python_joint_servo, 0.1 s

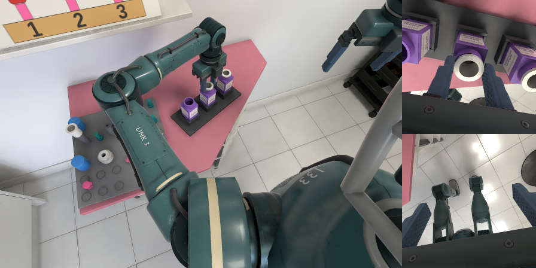R joints 129 38 -100 103 -57 97 -115, 392 -140 357, 0 0 -100, 0 -100 0, 110. L joints 90 36 -94 84 91 -87 88, 528 185 135, 0 0 -100, 65 -76 0, 37. Torso joints 364. Base. Camera 54 235 705, 44 -2 -90, -4 -100 1
right.servo_j([2.245, 0.655, -1.739, 1.806, -0.997, 1.693, -2.001])
right.gripper.move(0.110)
left.servo_j([1.579, 0.623, -1.634, 1.460, 1.585, -1.518, 1.542])
left.gripper.move(0.037)
torso.move(0.364)
base.move(0.000, 0.000, 0.000)

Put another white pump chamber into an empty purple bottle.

left.servo_j([1.578, 0.623, -1.635, 1.460, 1.583, -1.517, 1.542])
left.gripper.move(0.048)
